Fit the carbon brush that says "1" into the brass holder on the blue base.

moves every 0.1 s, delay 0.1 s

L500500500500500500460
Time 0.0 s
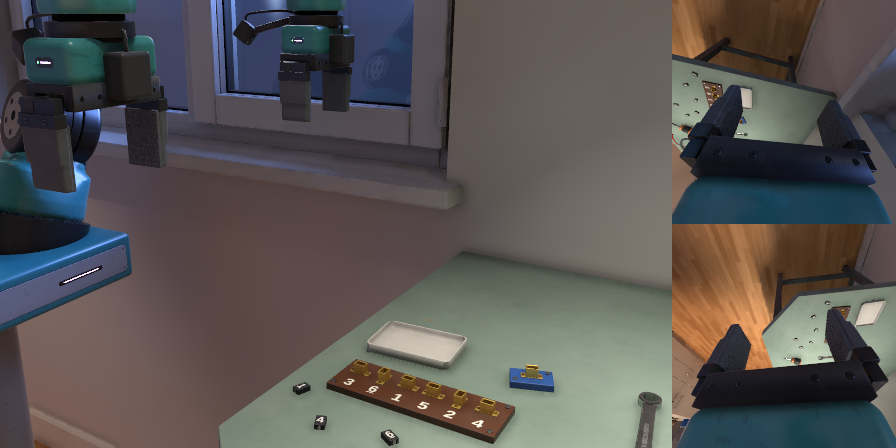C517 R450535395499600500548500588094 L494534481500600500547500588094

L500503492500498502460
L500507481500495505460
L500512467499492508460
L499517456499489511464
L499520451499488512500
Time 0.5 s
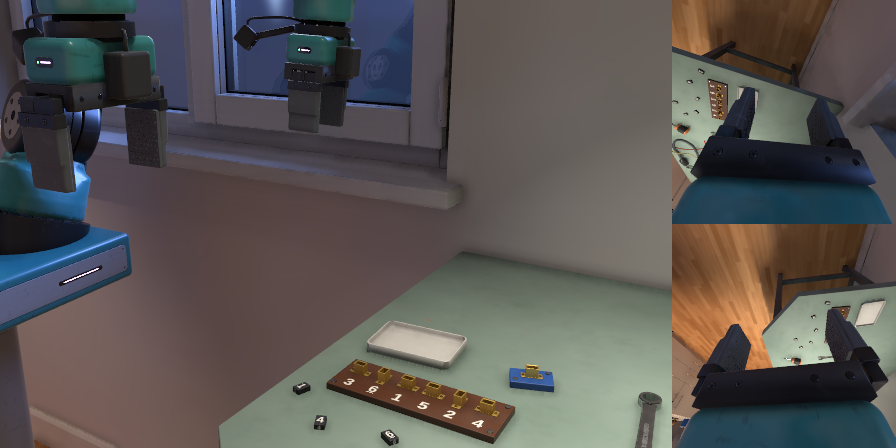C517 R450535395499600500548500588094 L494538471491600499539505592061

L499521451499487513500
L499520453498487513500
L500521455498487513500
L500520458499486513500
L499521460499486514500
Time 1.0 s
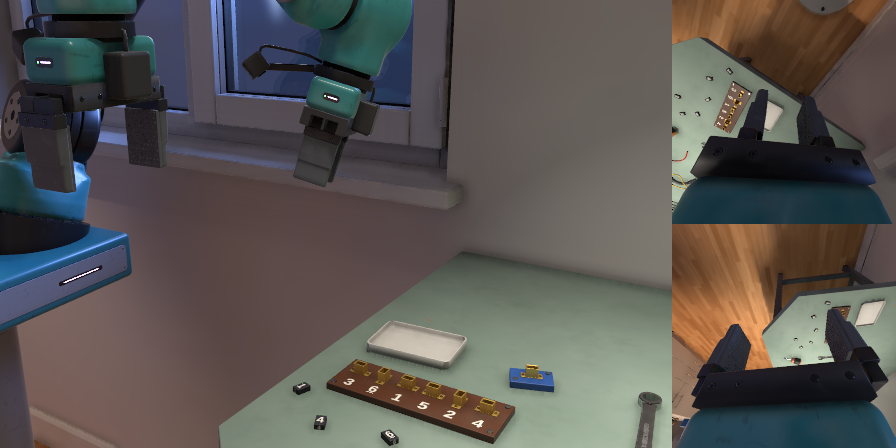C517 R450535395499600500548500588094 L494549445468594492513513598038

L499521463498487514500
L500521466498487513500
L500520469498486513500
L499521471498486513500
L499521474499486513500
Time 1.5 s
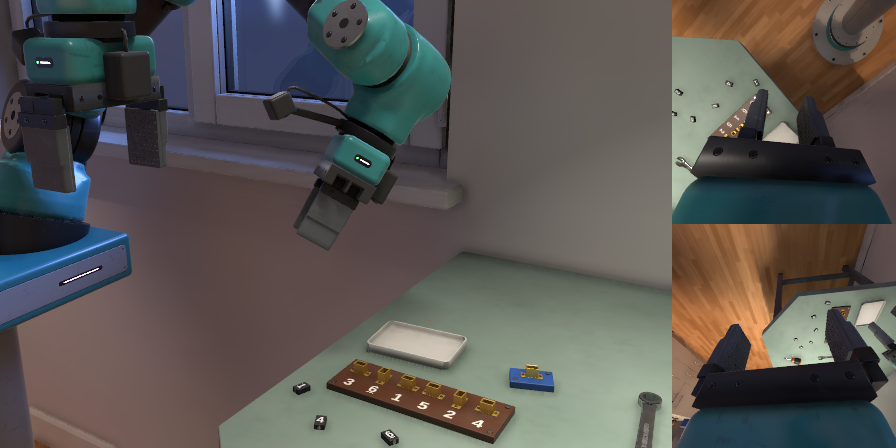C517 R450535395499600500548500588094 L494560426449583479484515598038

L499521476499487513500
L500521478498487513500
L500522480498486514500
L499522483498486514500
L499522486499486513500
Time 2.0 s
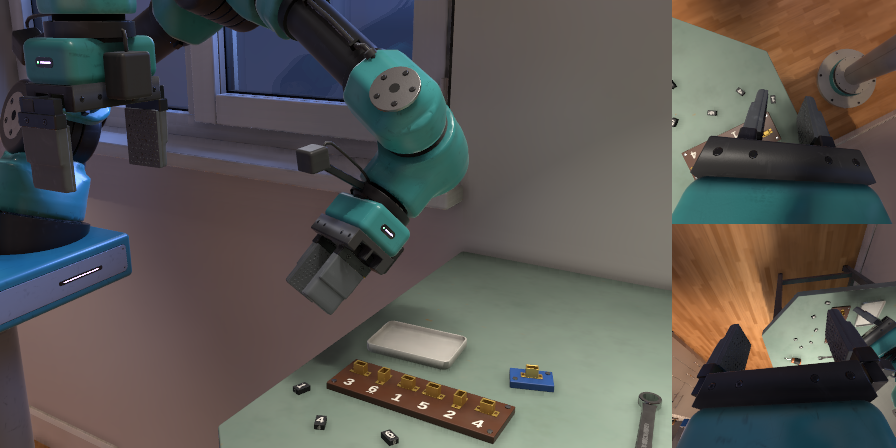C517 R450535395499600500548500588094 L493572414437568463457509590038

L500520490499488512500
L500517493499490510500
L499513495499492507500
L498511497499495504500
L499509498499498502500
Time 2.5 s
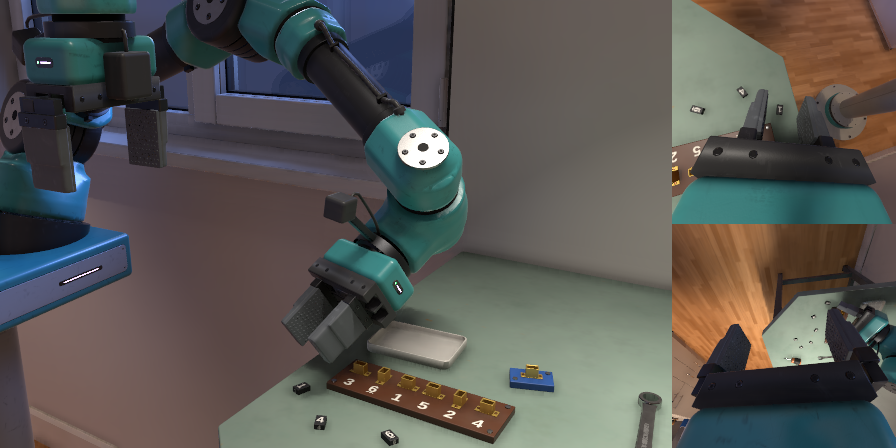C517 R450535395499600500548500588094 L493581409434555449440501580038

L500506499500499501500
L499503499
L499501500
hold
hold
L500501500500500500482
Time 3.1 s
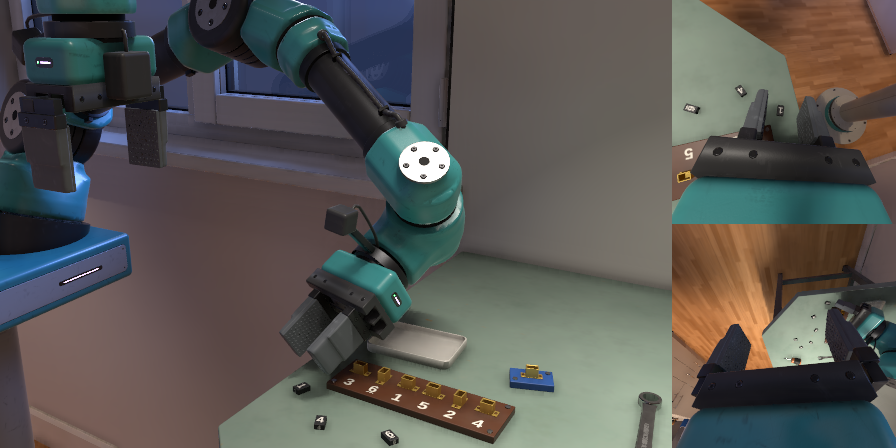C517 R450535395499600500548500588094 L492583408434554448438500579038

L499504499
L499506499
L498509499
L498510499
L499509499
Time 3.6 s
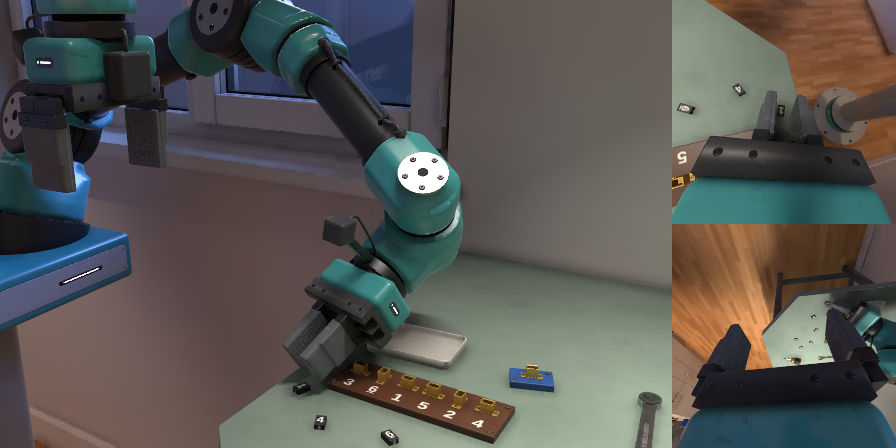C517 R450535395499600500548500588094 L491587408434554448438500579020

L500507499
L499505499
L499504500
hold
L500502500
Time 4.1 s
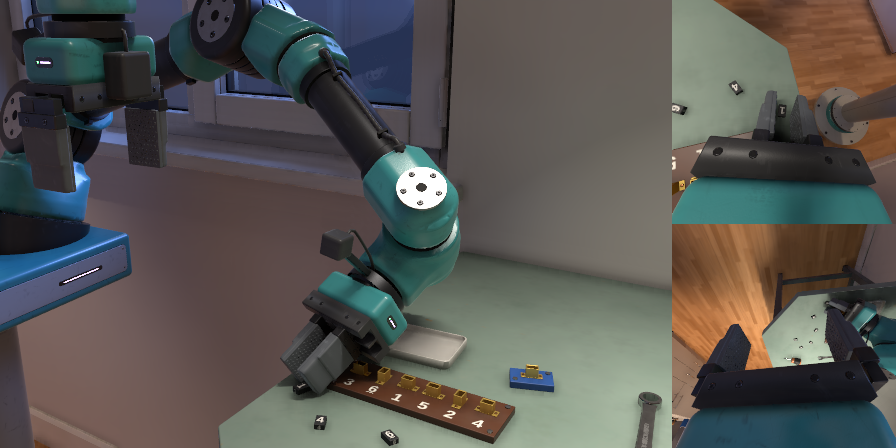C517 R450535395499600500548500588094 L491590408434554448438500579020

hold
hold
L500500500500500500494
hold
hold
L500500500500500500495
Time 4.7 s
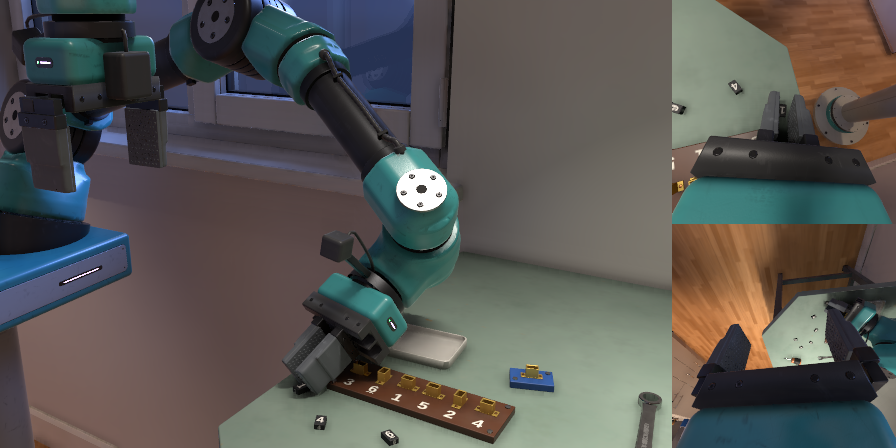C517 R450535395499600500548500588094 L491590408434554448438500579014

hold
L500500500500500500497
hold
hold
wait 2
L500494498499502498500
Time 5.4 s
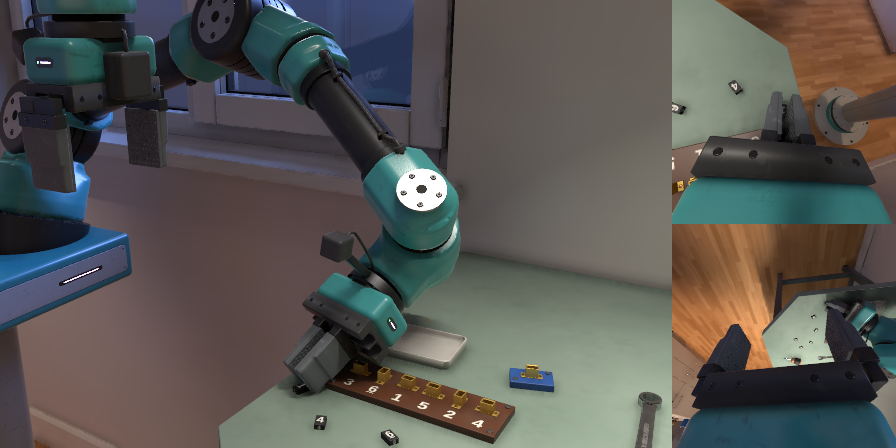C517 R450535395499600500548500588094 L491590408434554448438500579009

L500488497498504496500
L501487498495508493500
L502489499493511490500
L504490500493513488500
L506490500493513488500
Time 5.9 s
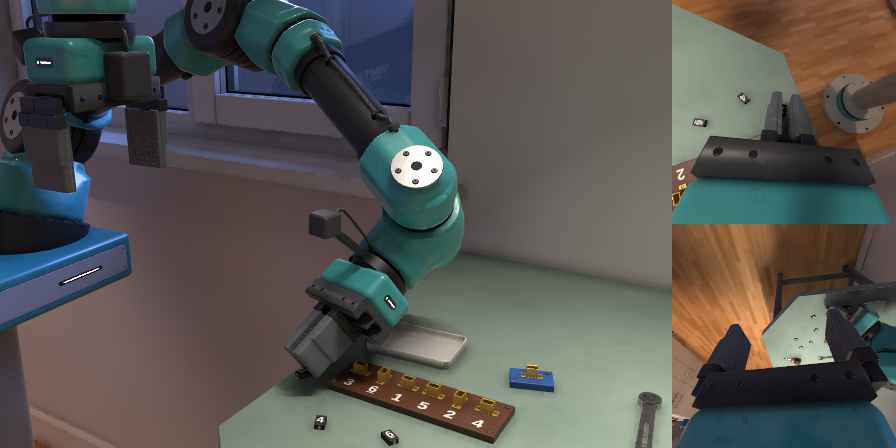C517 R450535395499600500548500588094 L492584407434559453451514586009

L508491501493513489500
L509492501493513488500
L510493501493513488500
L512493501492513488500
L514494502492513488500
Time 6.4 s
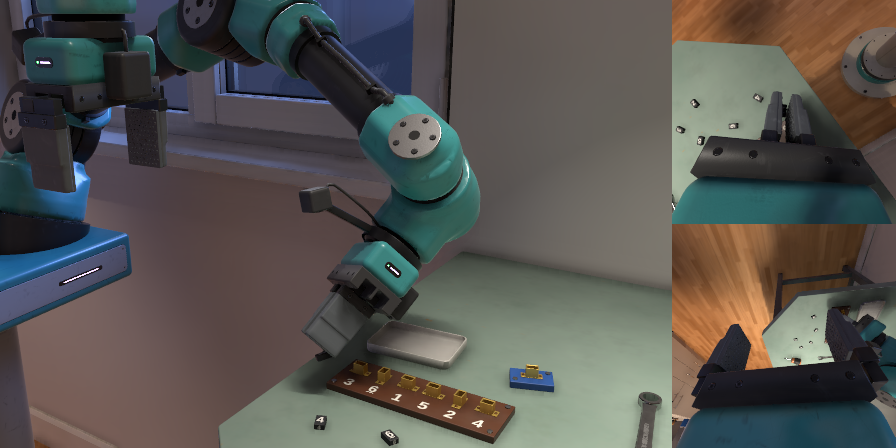C517 R450535395499600500548500588094 L497580407438567460478534591009

L514494502493513489500
L515495502493513489500
L517496503493513488500
L518496503493513488500
L519496503493513488500
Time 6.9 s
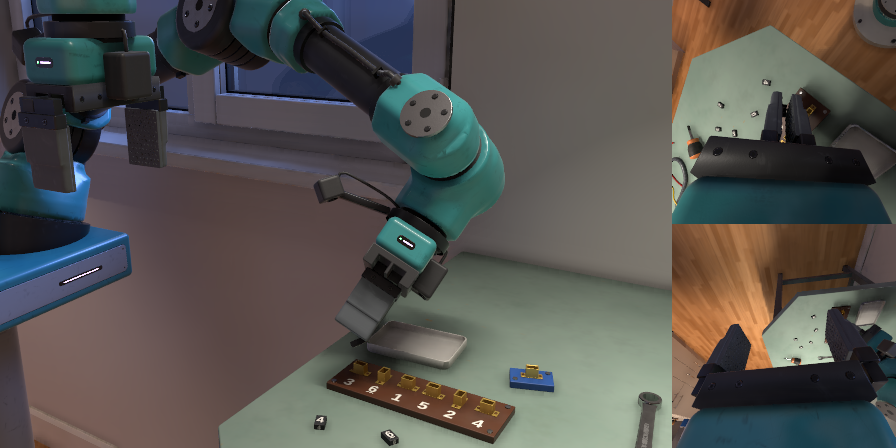C517 R450535395499600500548500588094 L505577409444575465510548587009

L519497503493513488500
L520498503492513488500
L520498502492513488500
L521498503493513488500
L521499502493513488500
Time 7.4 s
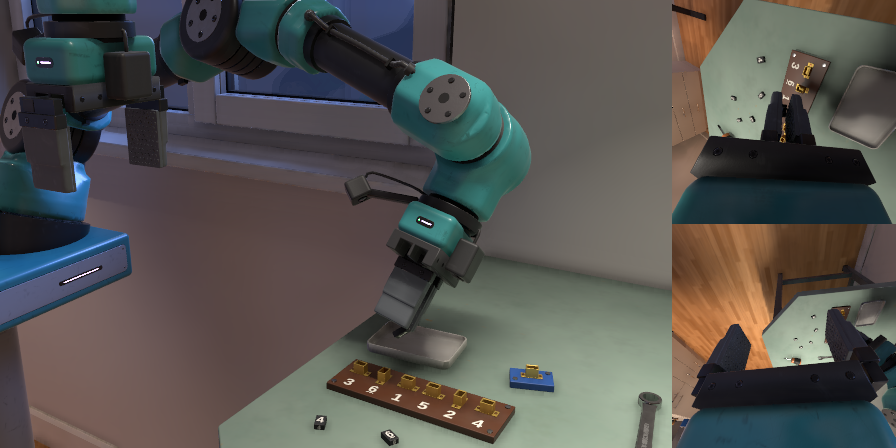C517 R450535395499600500548500588094 L516575410453582466542554573009

L522500503493513488500
L522500503493513488500
L521500503492513488500
L521501503492513488500
L521502502493513488500
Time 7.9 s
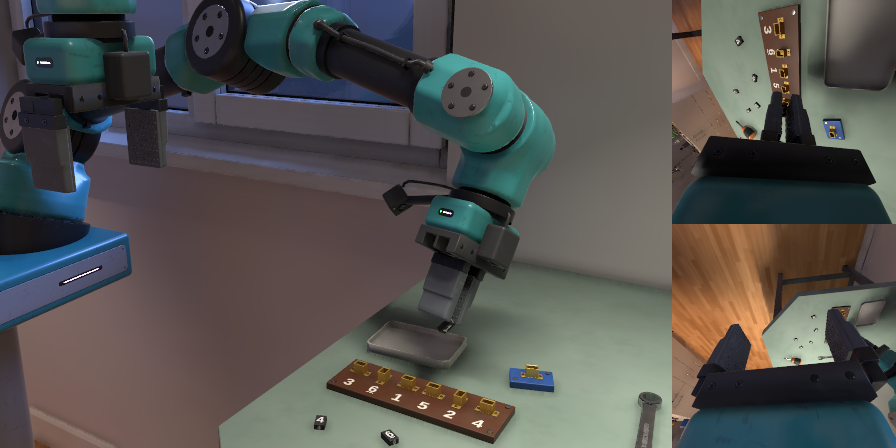C517 R450535395499600500548500588094 L528575412464586465570550551009

L521503502493513488500
L520502502493513488500
L520502502492513488500
L519504501492513488500
L519505502493513488500
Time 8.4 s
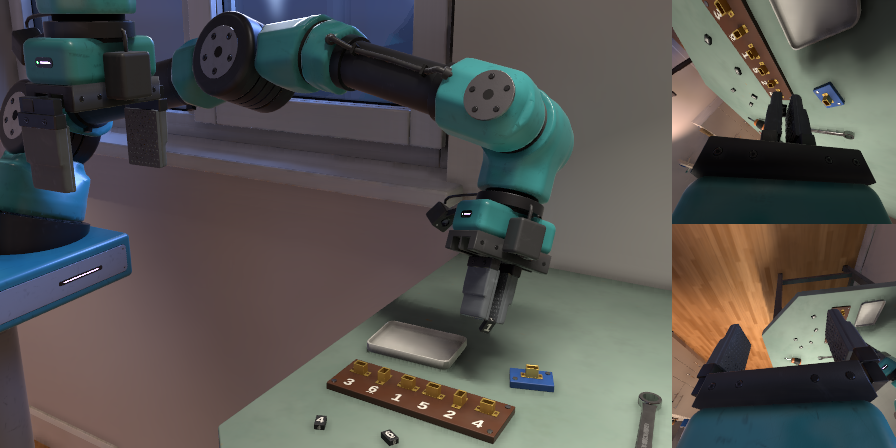C517 R450535395499600500548500588094 L539576413474588460589537524009

L518504501493513488500
L516505501492513488500
L515506501492513489500
L515506501493513488500
L513507500493512488500
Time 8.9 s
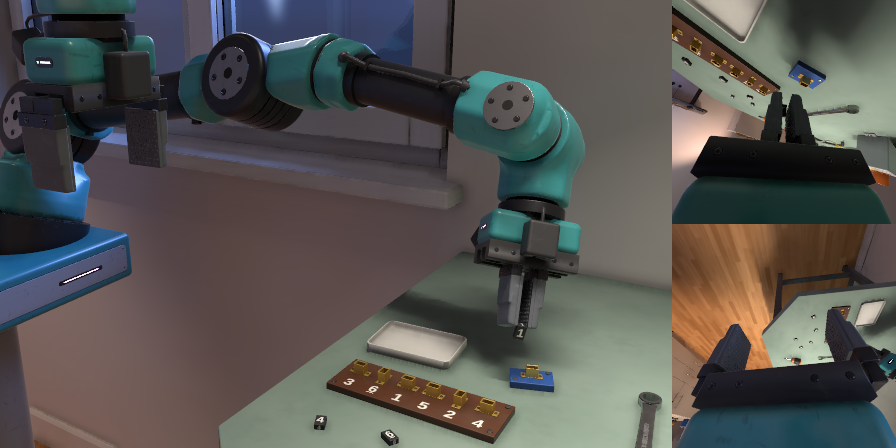C517 R450535395499600500548500588094 L548579414483587453598518497009

L510505499493511490500
L508505500494510492500
L505506500496507494500
L504507500498504496500
L503506500499501498500
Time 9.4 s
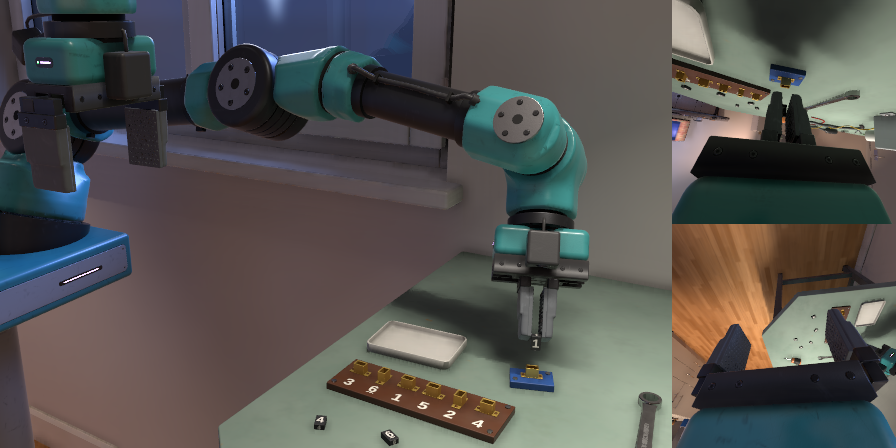C517 R450535395499600500548500588094 L552582414487584447598501478009

L502505500
L501503500
L500502500500500500500
hold
hold
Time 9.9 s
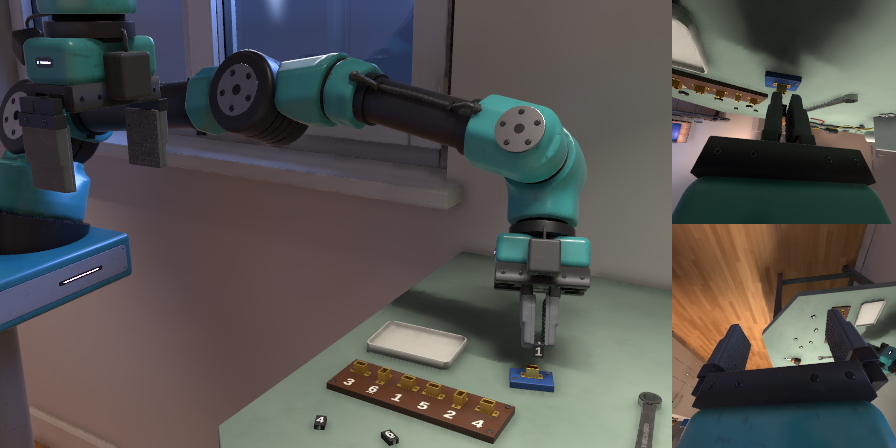C517 R450535395499600500548500588094 L553584414488584447598500478009

L499502501
L498504503
L498504503
L499504502500500501500
L499504501
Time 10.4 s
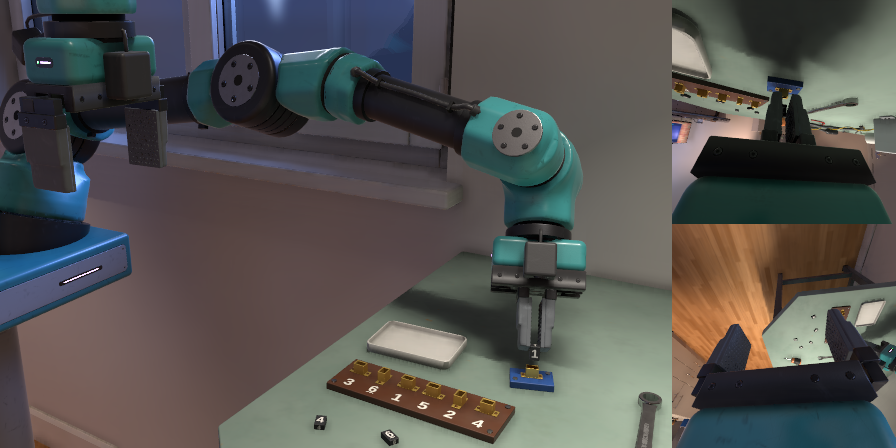C517 R450535395499600500548500588094 L553586415488584447598500478009

L499504501
L500501501
L500502500
hold
hold
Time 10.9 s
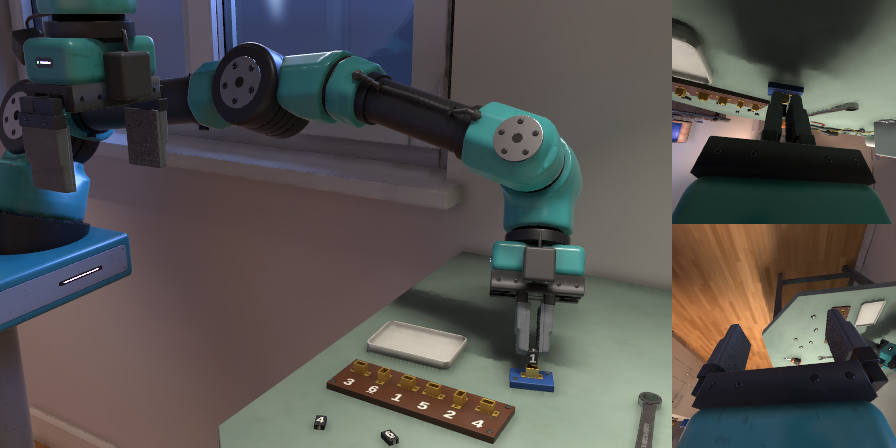C517 R450535395499600500548500588094 L552587415487584447598501478009

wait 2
L501501500
hold
L500502501
L500501501
L500502500
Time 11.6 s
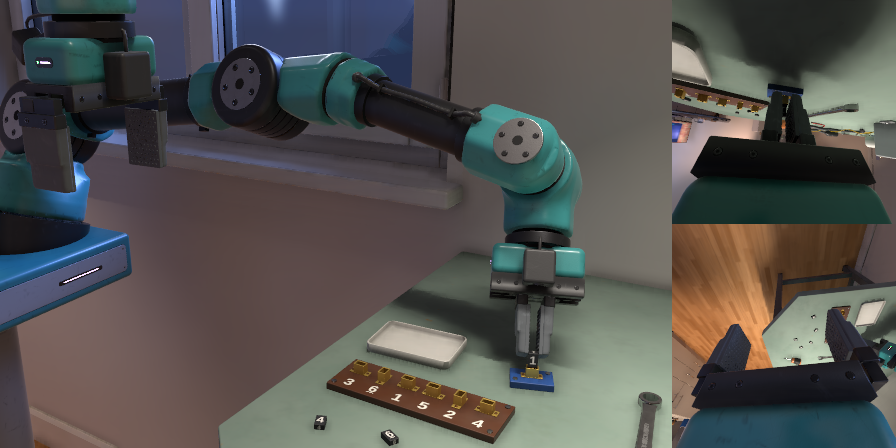C517 R450535395499600500548500588094 L552588415487584447598501478009

L500503499
L500504500
L500504500
L500503500
L500503500
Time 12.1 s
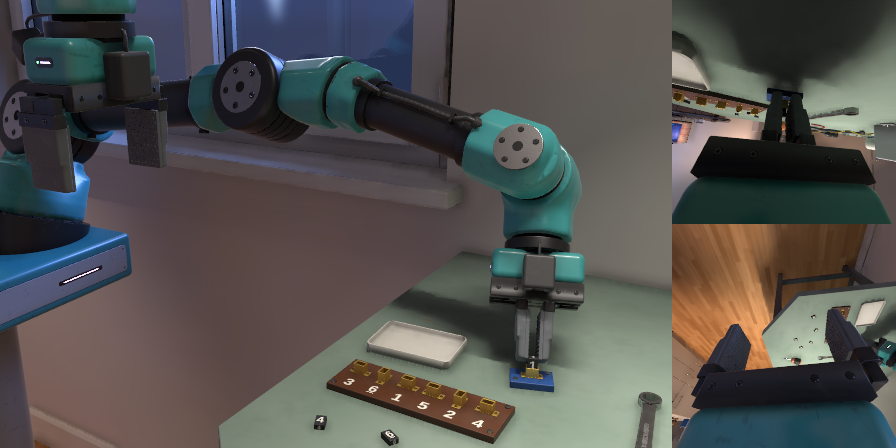C517 R450535395499600500548500588094 L552589415487584447598501478009

L500503500
hold
hold
hold
L500500500500500500513
hold
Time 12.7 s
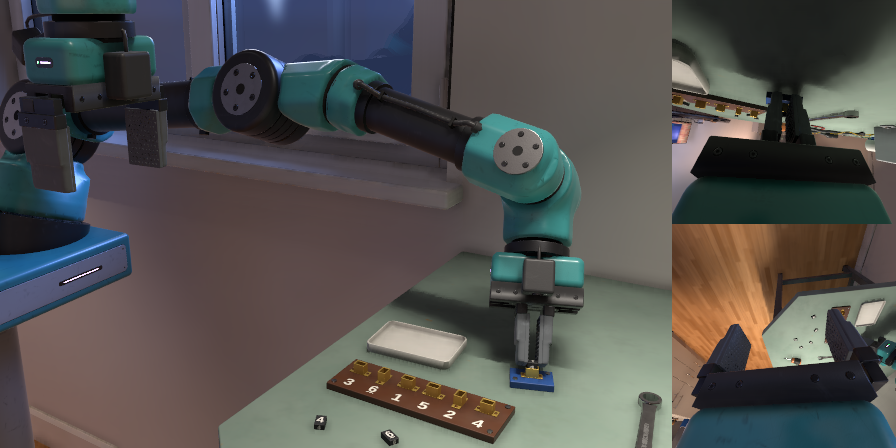C517 R450535395499600500548500588094 L552590415487584447598501478009

hold
hold
L500498500
L500493501
L500485502
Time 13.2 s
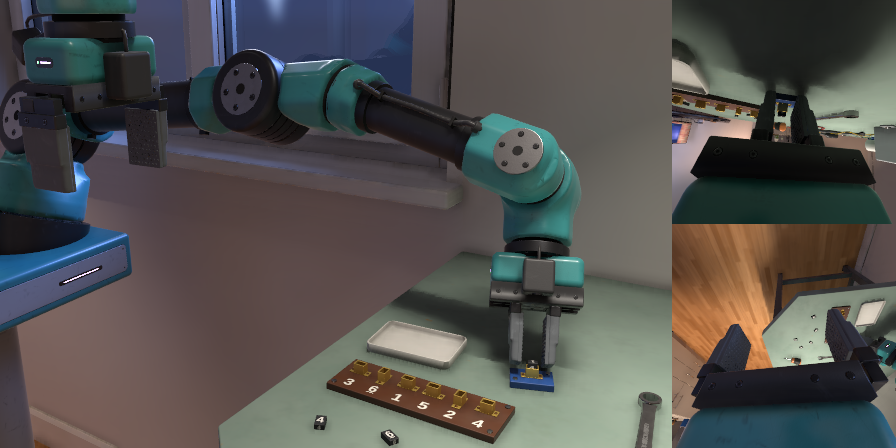C517 R450535395499600500548500588094 L552590415487584447598501478022

L501476503
L502468507
L503461512
L503461514
L503468513
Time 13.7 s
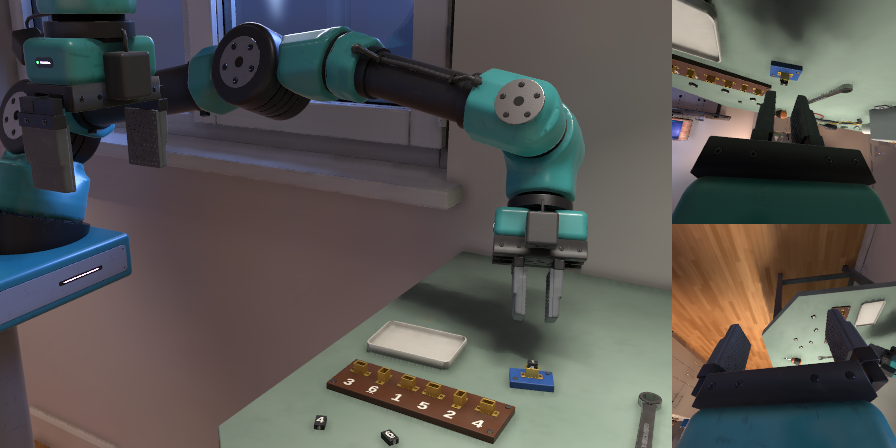C517 R450535395499600500548500588094 L553576418487584447598500478022

L502478511
L502485508
L501491505
L500497502
hold
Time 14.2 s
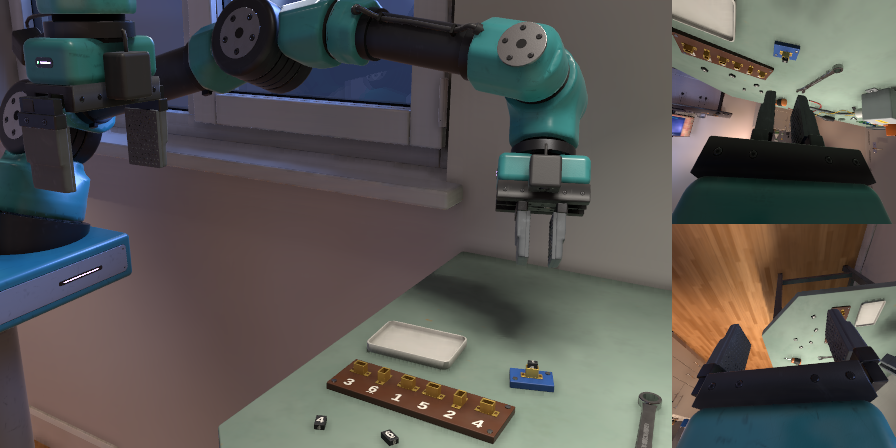C517 R450535395499600500548500588094 L554564423487584447598501478022

hold
hold
hold
hold
hold
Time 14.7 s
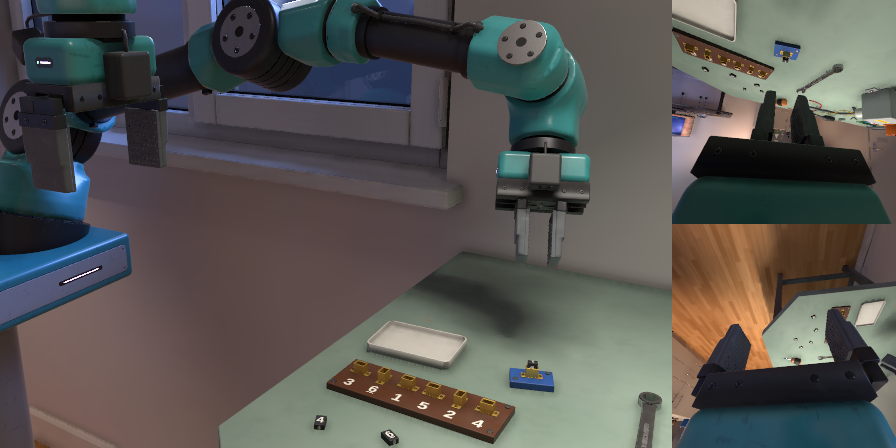C517 R450535395499600500548500588094 L554564424487584447598501478022

hold
hold
hold
hold
hold
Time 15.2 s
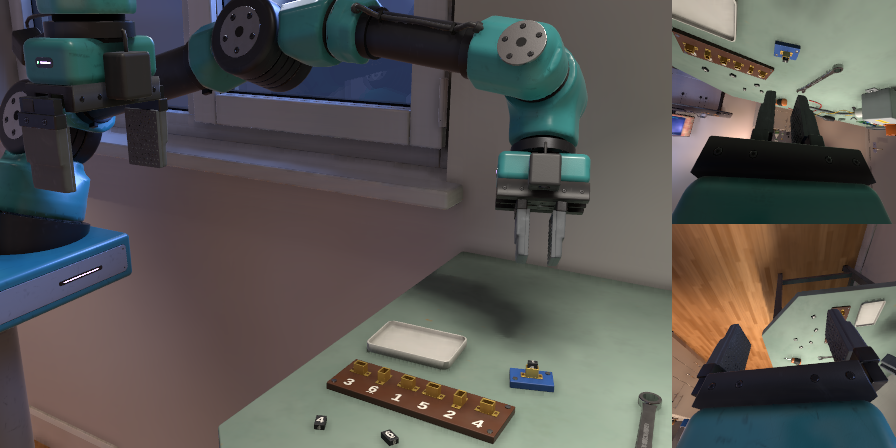C517 R450535395499600500548500588094 L554564424487584447598501478022

done
